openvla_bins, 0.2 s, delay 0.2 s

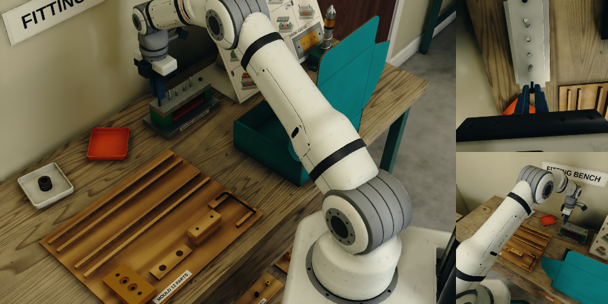R -178 -151 1498, 0 71 71, 73 48 -48, 9. Base. Camera 1913, 0 -71 -70

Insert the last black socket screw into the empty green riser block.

127 131 131 128 128 128 0 128 128 128
